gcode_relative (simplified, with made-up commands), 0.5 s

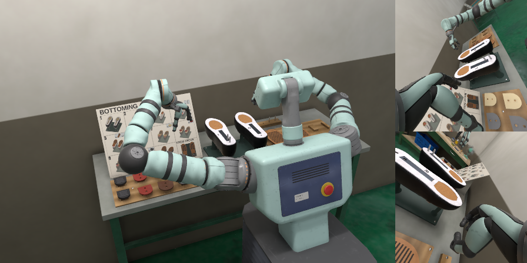R 603 -150 166, -1 0 -100, 28 96 0, 7, tips 15 25 91, 15 53 92, 6 37 62. L 435 286 249, 0 0 -100, -58 82 0, 81, tips 13 10 103, 18 -89 104, 3 -90 105. Base. Camera -710 601 913, 82 -27 -51, -33 -94 -4

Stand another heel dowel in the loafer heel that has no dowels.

T1 G91 G1 X56.7 Y-75.3 Z-67.9 A0.0 B-0.2 C-7.6 S6.7
T2 G91 G1 X0.2 Y-0.4 Z0.1
